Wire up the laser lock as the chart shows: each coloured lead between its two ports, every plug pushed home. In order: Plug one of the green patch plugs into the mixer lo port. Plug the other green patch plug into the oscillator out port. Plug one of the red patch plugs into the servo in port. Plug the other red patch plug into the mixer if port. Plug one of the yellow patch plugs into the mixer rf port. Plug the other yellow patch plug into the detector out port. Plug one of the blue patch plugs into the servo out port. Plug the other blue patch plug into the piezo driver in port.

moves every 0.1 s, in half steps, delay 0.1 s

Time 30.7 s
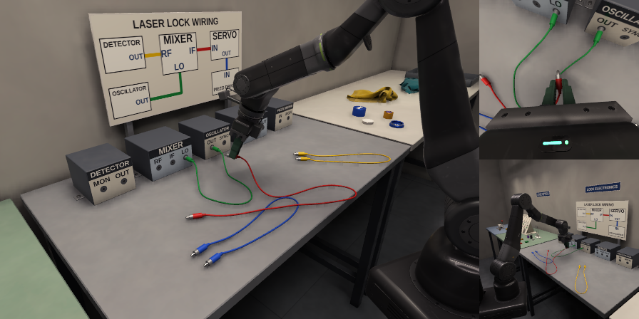C526 R500598461468594512537500593012e573492398

R567506621500528500500
R567508621500526500500
R560508617501526499500
R550510610501528499500
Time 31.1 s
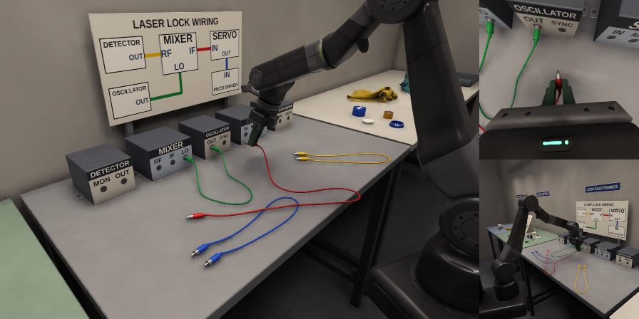C526 R514600486471594518554501584012e574496410

R534512598503526500500
R518514585501524501500
R502514565501518501500
R488514548501512499500
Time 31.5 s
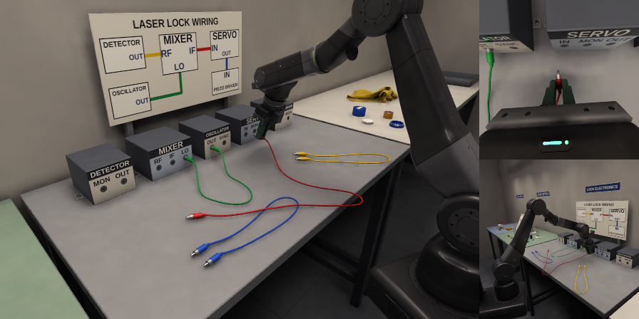C526 R518604506475594523569500573012e572502420

R482512531501506499500
R483510520
R490504510
R494502503
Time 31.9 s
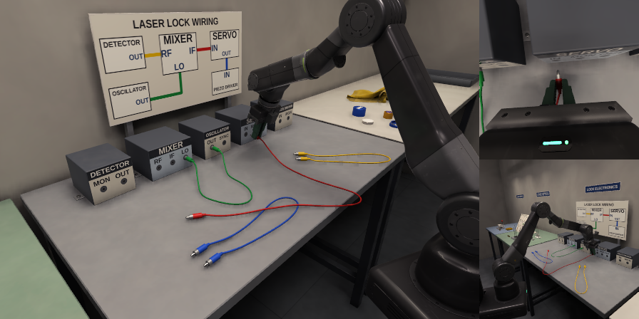C526 R515606510476594524570500572012e569507424

hold
hold
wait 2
R497498503
R491498508500500503500
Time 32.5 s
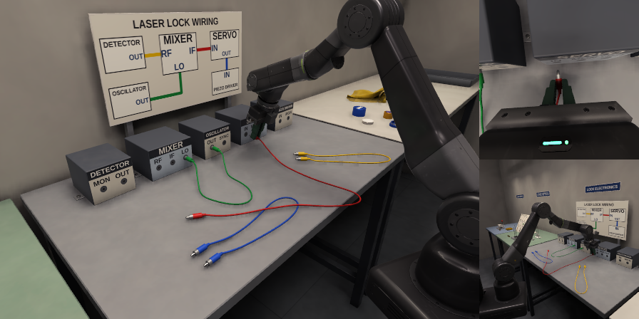C526 R515606510476594524570500572012e568507425

R488498511
R490498513
R490498510
R491498508
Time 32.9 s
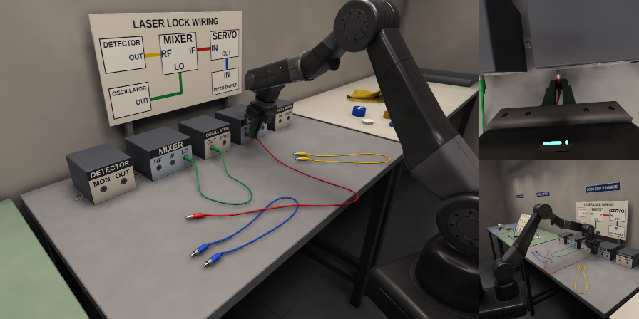C526 R512606513475594523570501572012e567509426

R494498508
R493498510
R491498511
R490498513
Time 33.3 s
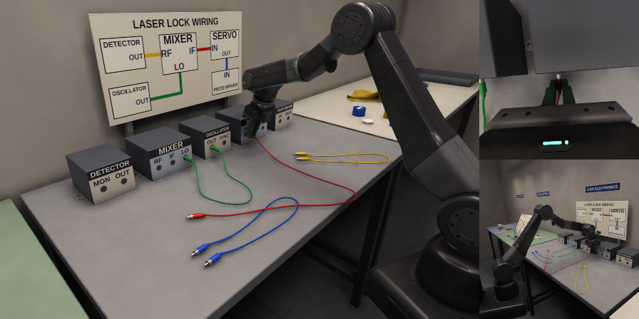C526 R510606514475594523570501572012e566511428

R490498513
R488498514
hold
R490498513
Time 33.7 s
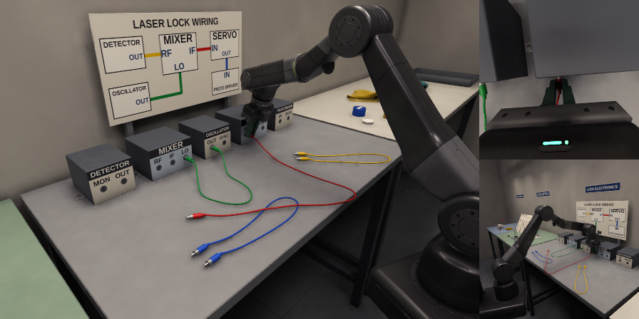C526 R510606514476595522570501572012e565512428

R496498507
R501498501
R504498499
R504496499
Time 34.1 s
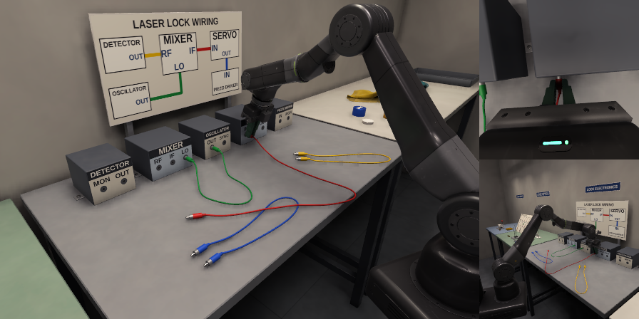C526 R510606514475594523570501572012e566511428

R504496499
hold
hold
R504496499503500500522
hold
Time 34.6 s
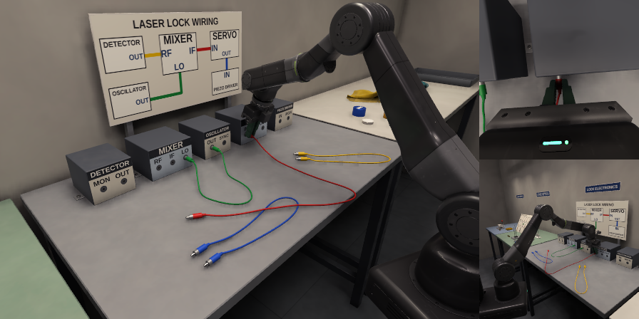C526 R510606514475594524570500572012e566510427

hold
hold
hold
hold
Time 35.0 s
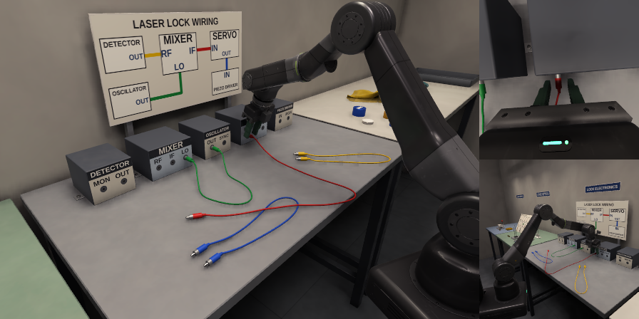C526 R511606514475594525570500572034e566510427

R504488496
R510466487
R508448465500496500500
R497440428500488500500
R481452396500480500500
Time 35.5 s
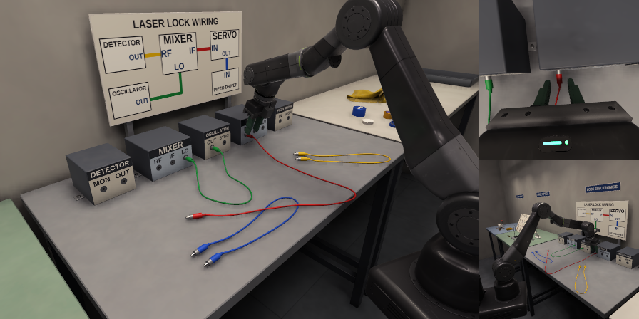C526 R512599509474594524568500573034e570503420

R467472376500472500500
R458492368499468499500
R454500363497468500500
R454502363499466501500
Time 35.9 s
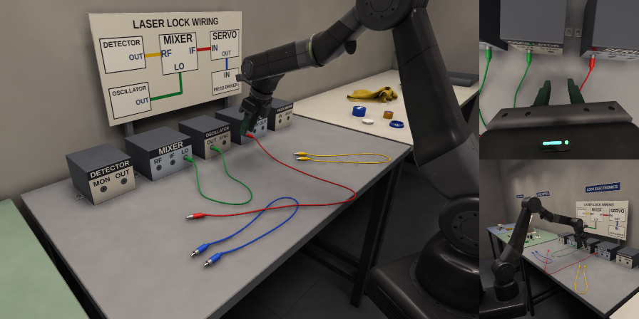C526 R504594483471594518552500586034e572495405

R456500365500466500500
R454500366500466500500
R454500366499466499500
R456502365497466500500
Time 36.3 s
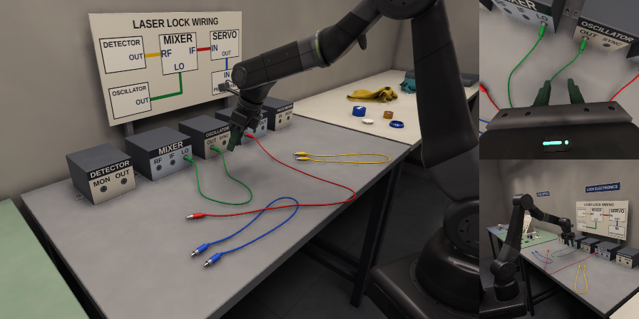C526 R493594455467594511529499596034e572491393

R456500365499466501500
R457502369500466500500
R458502376500468500500
R464504388497468500500
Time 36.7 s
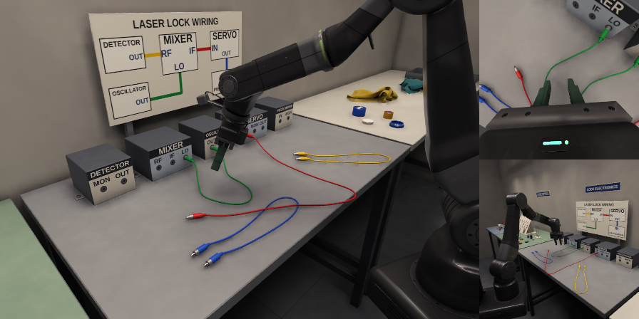C526 R483595427466594502505499600034e570490384

R471508403497466500500
R477514425499468501500
R484520443500472500500
R489524463500480500500
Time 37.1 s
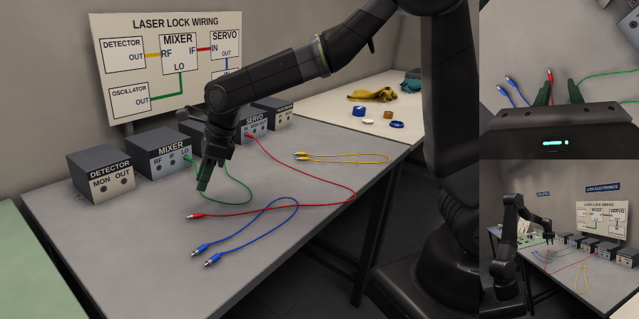C526 R477598408466594494481500598034e567491379

R496524482499488501500
R500518494
R503512500
hold
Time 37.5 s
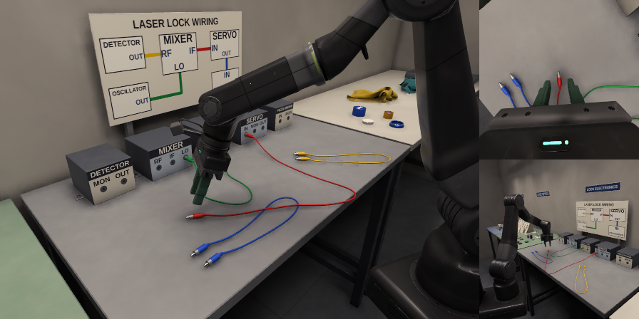C526 R475602404467594491474500596034e564493379

hold
hold
R503510500
R506524500
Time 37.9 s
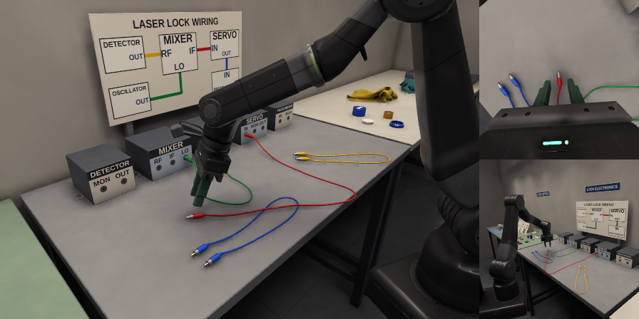C526 R476604404467594491474500597034e564493379

R507536499
R506538500
R503536500
R503528500500500500466
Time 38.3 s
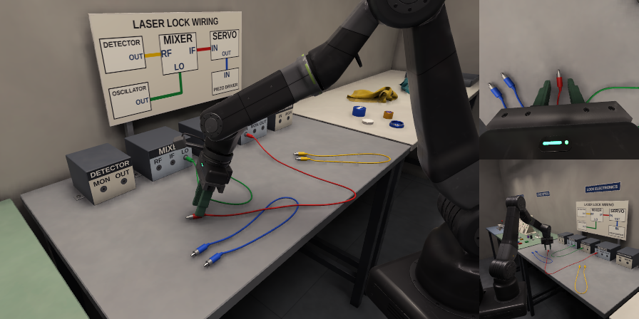C526 R476612404467594491474500597034e560495380

R503516500
R503508500
hold
hold
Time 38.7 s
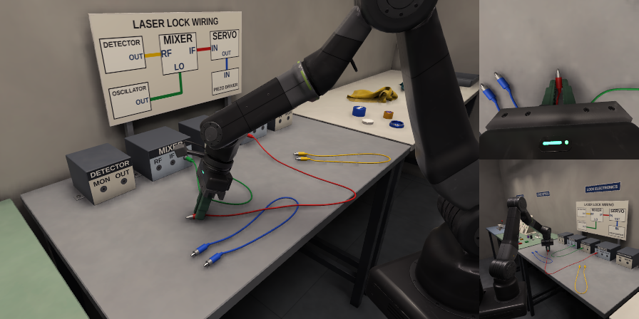C526 R476614404467594491474500597012e558496381

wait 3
R500484500
R501464501500502500500
R500440511500512500500
R497428525500524500500
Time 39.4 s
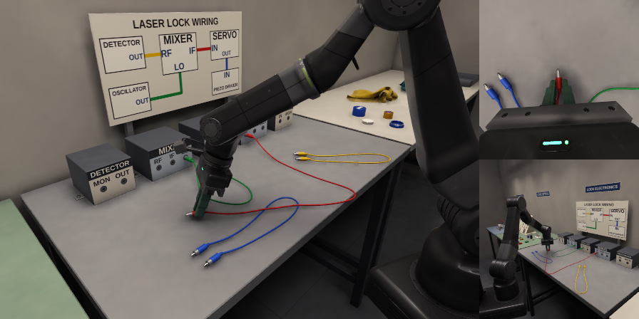C526 R476609404467594491475500597012e562494380

R489438552500540500500
R482460579500552500500
R479486596500558500500
R477502600501560501500
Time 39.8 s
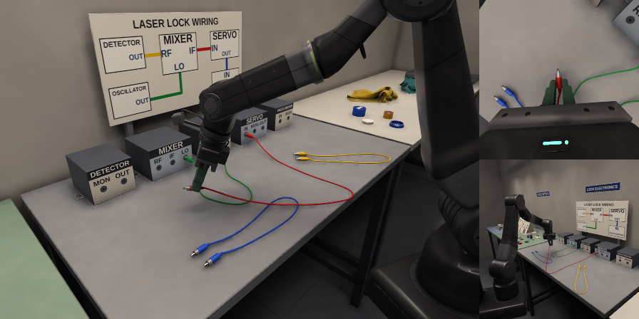C526 R473598417466594502506501600012e563494383

R476510599501560501500
R473514596501560501500
R470518587503558500500
R469518577503552500500
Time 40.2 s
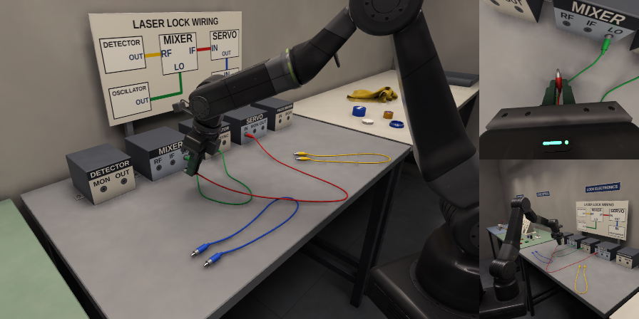C526 R468601438470594516548500587012e554501389

R471516559501540501500
R474514545500526500500
R478510529500512500500
R484508518
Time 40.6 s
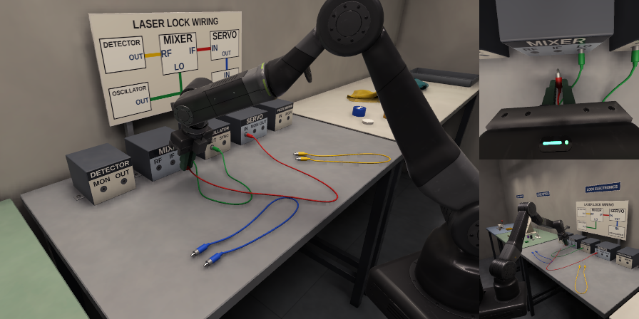C526 R461605450476594524569500572012e546508394

R491504508
R496502504501500501500
hold
hold
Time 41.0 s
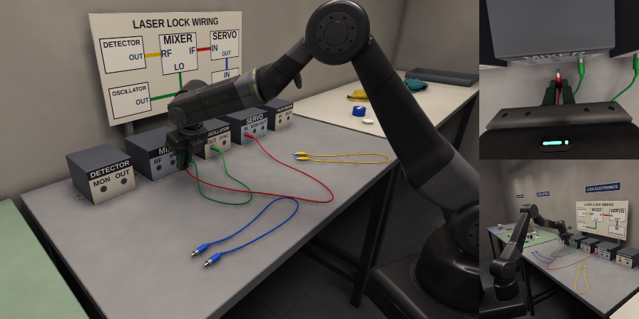C526 R459606452476594524570499572012e544510395

hold
hold
R497498503499500501500
R491498506
R490498510
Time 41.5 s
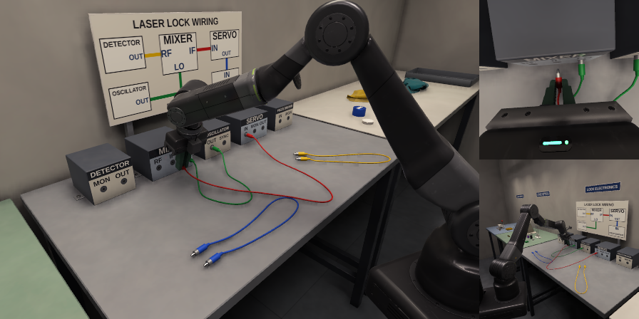C526 R458606453475594524570500572012e544511396

R488498511
R490498510
R491498508
R493498507
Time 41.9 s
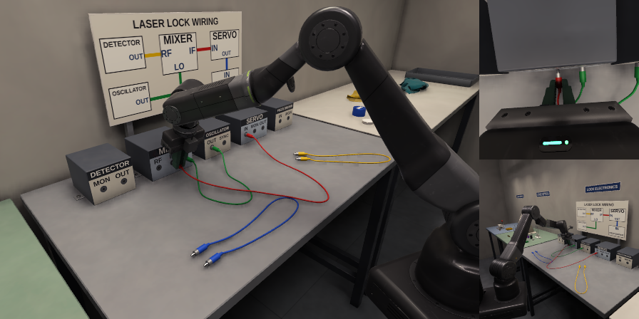C526 R456606455475594524570500572012e542513397

R491498508
R490498510
R488498511
R487498513
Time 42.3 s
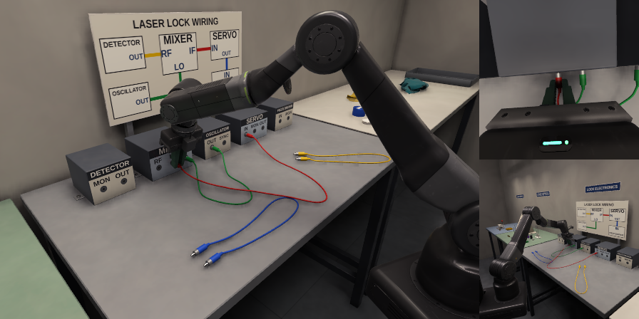C526 R455606456476594523570500572012e541514398

R488498511
R487498513
R488498511
R494498506
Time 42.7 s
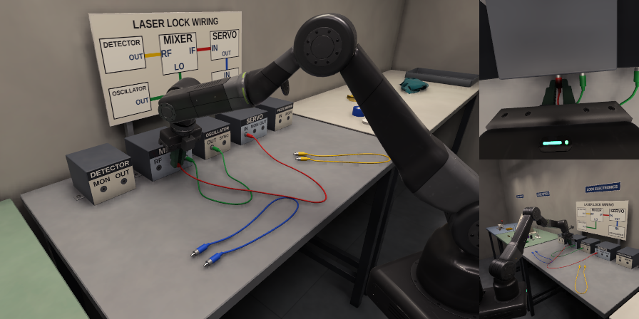C526 R455606456477595522570500572012e540515398

R500498500
R503498497
R503498497
hold
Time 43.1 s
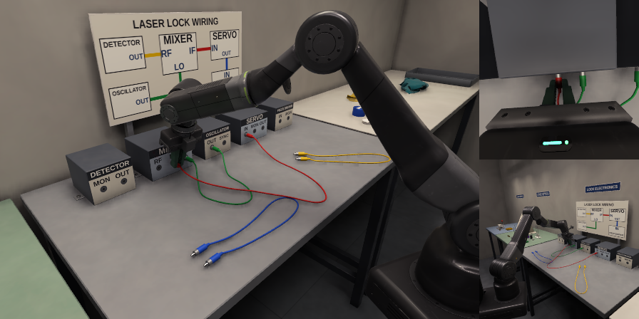C526 R455606456475594524570500572012e541514398

hold
R503498497500500500522
hold
hold
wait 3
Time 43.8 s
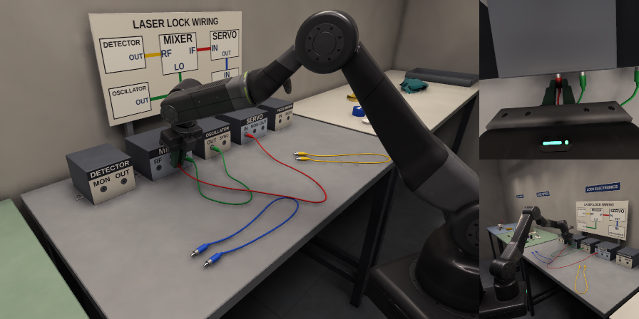C526 R455606456475594524570500572032e541514397

R504496499
hold
R506488497
R511470492
